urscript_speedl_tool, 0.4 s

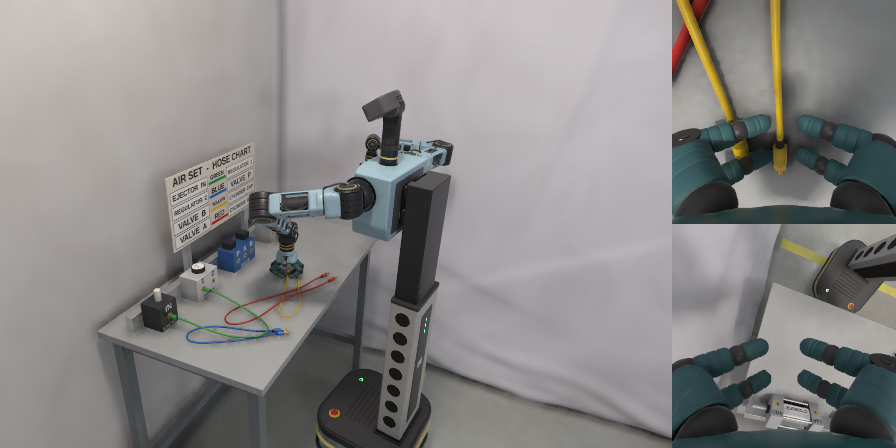R 188 732 1999, 0 100 0, -3 0 -100, 26, tips 19 -21 109, 19 22 109, -19 21 109, -19 -21 109. L -156 979 1585, 0 100 1, -100 0 2, 22, tips 19 19 109, 19 -19 109, -19 -18 108, -19 19 109. Base. Camera 971, 2 42 91, 100 -4 0

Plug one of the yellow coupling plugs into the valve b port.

speedl(in_tool([0.000, 0.000, 0.000, 0.00, 0.00, 0.00]), a=5) # right
rq_move(195) # right
set_thumb([0.000, 0.000, 0.000]) # right
set_index([0.000, 0.000, 0.000]) # right
set_middle([0.000, 0.000, 0.000]) # right
set_ring([0.000, 0.000, 0.000]) # right
speedl(in_tool([0.001, -0.001, 0.009, 0.00, 0.00, 0.00]), a=5) # left
rq_move(235) # left
set_thumb([0.000, -0.010, -0.001]) # left
set_index([0.000, 0.010, -0.001]) # left
set_middle([0.000, 0.009, -0.002]) # left
set_ring([0.000, -0.008, 0.000]) # left
set_base([0.000, 0.000, 0.000])
